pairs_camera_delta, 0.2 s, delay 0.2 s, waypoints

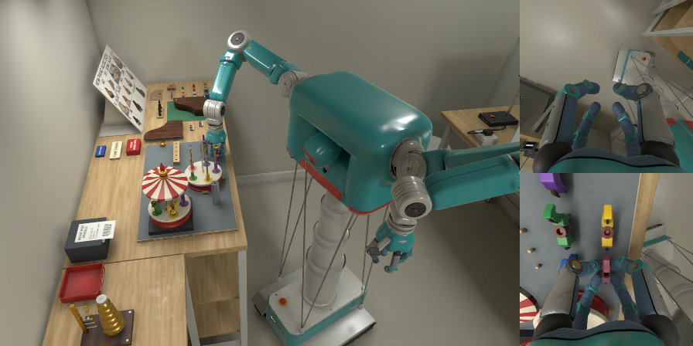R -178 -81 1581, -2 76 65, 82 38 -42, 16, tips 0 -15 123, 15 0 123, 0 14 123, -16 0 122. L 308 212 922, -2 75 66, -100 -5 3, 30, tips 0 22 123, 22 0 123, 0 -21 123, -22 0 123. Base. Camera 1010, 2 -76 -65

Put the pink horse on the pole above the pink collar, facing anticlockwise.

R: position x=-1 y=-22 z=-22 rotation rx=+0.2 ry=-5.9 rz=-5.1 grip=-15 thumb thumb_x=+0 thumb_y=+6 thumb_z=-3 index index_x=-9 index_y=+0 index_z=-4 middle middle_x=+0 middle_y=-9 middle_z=-4 ring ring_x=+7 ring_y=+0 ring_z=-4 | L: position x=-1 y=+1 z=+0 rotation rx=-0.2 ry=-0.2 rz=+0.3 index index_x=-1 index_y=+0 index_z=+0 middle middle_x=+0 middle_y=+0 middle_z=+0 ring ring_x=+1 ring_y=+0 ring_z=+0 | base forward=+0 left=+0 turn_left=+0.0
